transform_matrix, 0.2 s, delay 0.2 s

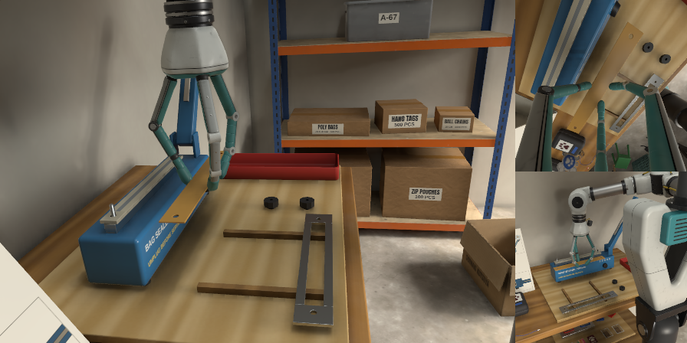R 527 27 132, 0 0 -100, -100 -2 0, 39, tips 0 -28 200, 21 12 199, -22 13 199. Base. Camera 351 551 349, 18 -91 -36, -98 -17 -6
matrix: 0.016 -1.000 -0.002 0.527 -1.000 -0.016 0.001 0.027 -0.001 0.002 -1.000 0.132; gripper: 0.039; thumb: 0.000 -0.028 0.200; index: 0.021 0.012 0.199; middle: -0.022 0.013 0.199
base: 0.000 0.000 0.000

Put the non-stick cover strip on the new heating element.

matrix: 0.007 -1.000 -0.002 0.616 -1.000 -0.007 0.003 0.001 -0.003 0.002 -1.000 0.147; gripper: 0.024; thumb: 0.000 -0.023 0.199; index: 0.019 0.008 0.199; middle: -0.021 0.009 0.198
